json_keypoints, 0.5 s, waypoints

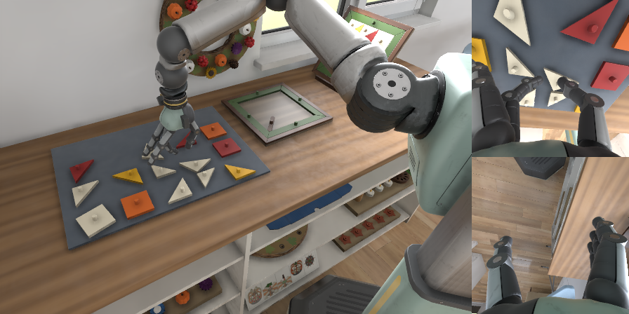R 424 -138 247, -1 -1 -100, 47 88 -1, 126, tips 0 -75 145, 23 74 147, 0 74 147, -23 74 147. L 121 694 73, 1 -1 -100, 75 -66 1, 23, tips 0 21 145, 23 -99 133, 0 -19 147, -23 -102 129. Base. Camera -505 401 646, 73 15 -67, 23 -97 3
{"right": {"points": [424.9, -137.1, 367.1, 389.2, -202.4, 247.9, 458.3, -73.7, 246.2], "thumb": [0.0, -75.3, 145.1], "index": [23.0, 73.7, 146.7], "middle": [0.0, 73.7, 146.7], "ring": [-23.0, 73.7, 146.7]}, "left": {"points": [120.1, 695.4, 192.7, 137.5, 680.2, 73.0, 105.4, 708.6, 72.4], "thumb": [0.0, 21.1, 144.9], "index": [23.0, -98.6, 132.6], "middle": [0.0, -19.5, 146.6], "ring": [-23.0, -102.3, 129.0]}, "base": [0.0, 0.0, 0.000]}

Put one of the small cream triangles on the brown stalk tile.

{"right": {"points": [425.0, -137.0, 366.9, 389.2, -202.4, 247.8, 458.4, -73.7, 246.0], "ring": [-23.0, 73.6, 146.8]}, "left": {"points": [63.3, 742.3, 181.6, 74.7, 723.2, 61.7, 54.8, 761.2, 61.4], "thumb": [0.0, 21.4, 144.9], "index": [23.0, -102.7, 128.6], "middle": [0.0, -19.6, 146.7], "ring": [-23.0, -102.1, 128.8]}}
